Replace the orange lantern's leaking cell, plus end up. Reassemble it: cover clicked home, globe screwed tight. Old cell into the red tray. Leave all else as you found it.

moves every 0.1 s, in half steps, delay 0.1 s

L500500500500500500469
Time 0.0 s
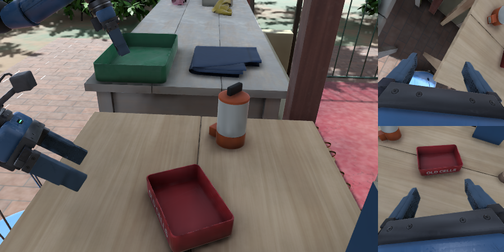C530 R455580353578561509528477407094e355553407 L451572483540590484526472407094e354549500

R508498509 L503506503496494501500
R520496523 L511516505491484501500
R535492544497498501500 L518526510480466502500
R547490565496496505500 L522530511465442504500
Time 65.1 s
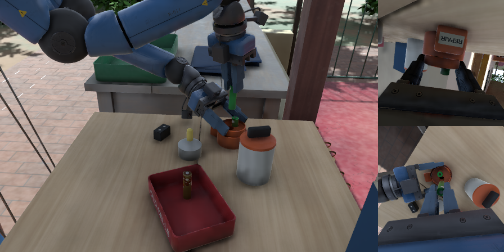C530 R526575422515598514570499429015e442537396 L529600422564538433572500569064e423541476

R502516500
hold
hold
R504516496500494500500
R505530494500490500500
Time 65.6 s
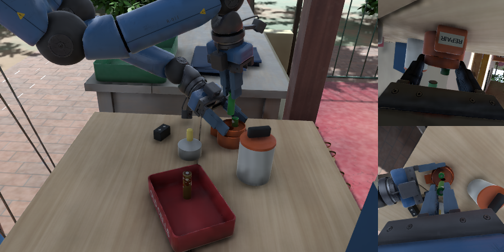C530 R525578423515598514569500428015e441538396 L529600422564538433572500569064e423541476

R504540496
R504542498
R504534498
R504526498
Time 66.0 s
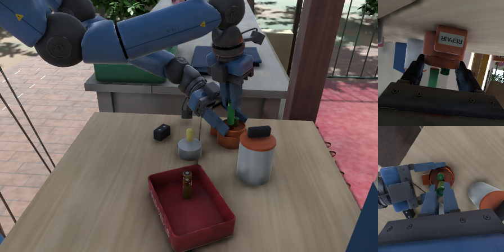C530 R525586422514598515572500431015e440538395 L529600422564539433572500569064e423541476

R504526500
R504530500
R502534498
R502538498
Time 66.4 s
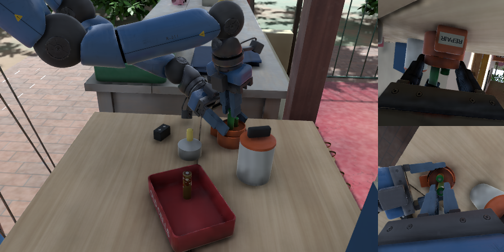C530 R526591422515598515572499431015e440539395 L529600422564539433572500569064e423541476

R502530498
R502518500500500502500
hold
hold
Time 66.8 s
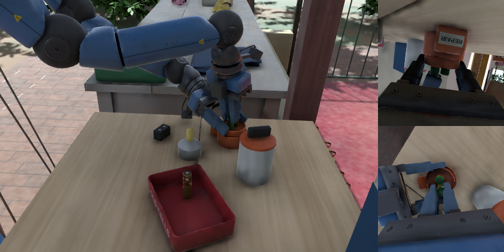C530 R526594422515598515572500431015e440539395 L529600422564539434572500569064e423541476

R502522498
R502534498
R502540498
R502540498
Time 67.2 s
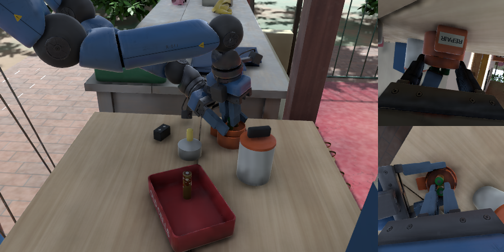C530 R526597422515598515573500431016e440539395 L529600422564539434572500569064e423541476

R502530500
R500528498
R500518498
R500508498
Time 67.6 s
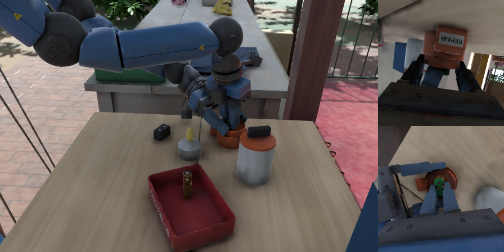C530 R526598422515598515573500431016e440538395 L529600422564539434572500570064e423541476

R500506498
hold
hold
R500506498500500502512
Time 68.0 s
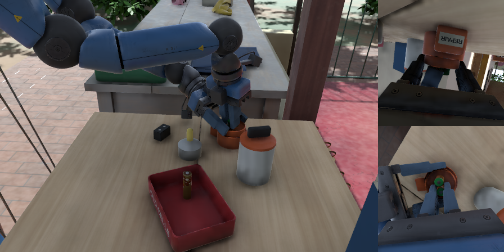C530 R526598422515598515572500431016e440539395 L529600422564538434572500569064e422541476

hold
hold
hold
hold
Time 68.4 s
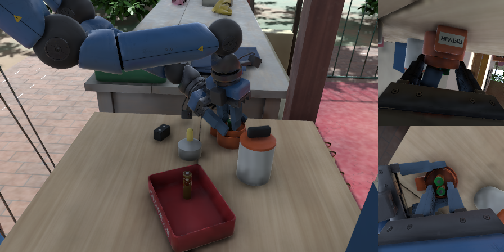C530 R525598422514598515572500431028e440539395 L529600422564538434572500569064e422541476

hold
R504492500
R504472500
R496452498
R485440492500498498500
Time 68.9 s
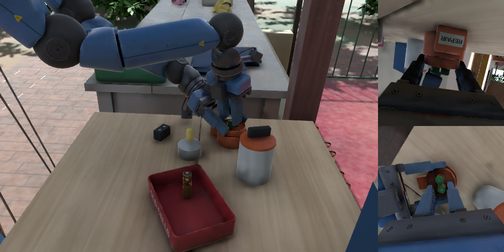C530 R525594422514598515572500431028e440539395 L529600422564538433572500569064e422541476

R463446488502494498500
R435466485504492498500
R413490488506490497500
R404510498509486495500
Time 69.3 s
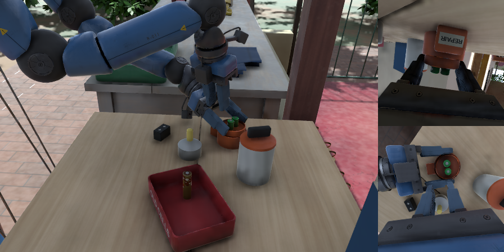C530 R514584420516597518575499434028e432545393 L529600422564538433572500569064e423541476

R406526510509486495500
R411536522508486497500
R418544531508488497500
R428548536506490497500
